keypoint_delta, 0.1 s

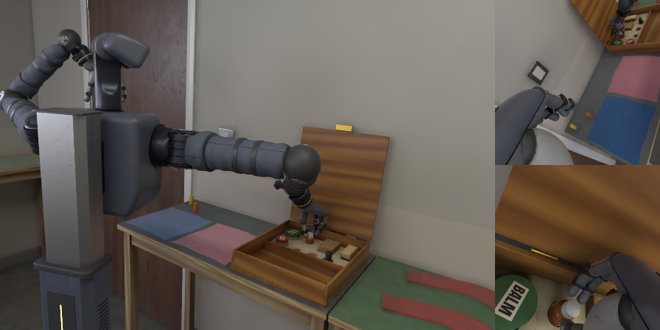R 254 502 1202, 4 100 0, 82 -3 57, 26, tips 15 26 124, 24 68 125, 7 67 125, -10 41 64, -22 39 58. L -501 81 1306, 4 100 -2, -97 3 -26, 96, tips 15 12 123, 21 -106 124, 4 -106 125, -13 -107 122, -28 -104 102. Base. Camera 564, 1 22 98, 100 -6 0

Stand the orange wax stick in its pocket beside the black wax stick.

R500482499496500498503500503t500500500i500500500m500500500r500500501l501500501 L500500500
